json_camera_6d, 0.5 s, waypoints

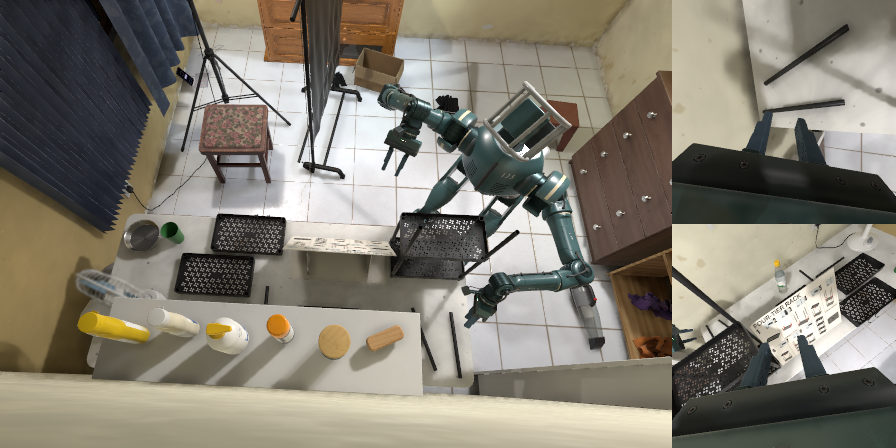R 184 -182 1265, -36 85 39, -87 -45 18, 37. L 481 351 1370, -30 74 61, 35 -51 79, 32. Base. Camera 1582, 2 -39 -92
{"right": {"position": [0.184, -0.182, 1.265], "rotation": [-0.327, 0.281, -0.902, -0.875, -0.451, 0.177], "gripper": 0.037}, "left": {"position": [0.481, 0.351, 1.370], "rotation": [-0.887, -0.450, 0.108, 0.352, -0.506, 0.788], "gripper": 0.032}, "base": [0.000, 0.000, 0.000]}

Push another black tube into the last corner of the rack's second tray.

{"right": {"position": [0.186, -0.188, 1.266], "rotation": [-0.327, 0.281, -0.902, -0.875, -0.451, 0.176], "gripper": 0.037}, "left": {"position": [0.480, 0.410, 1.394], "rotation": [-0.629, -0.533, 0.565, 0.765, -0.294, 0.574], "gripper": 0.032}, "base": [0.000, 0.000, 0.000]}
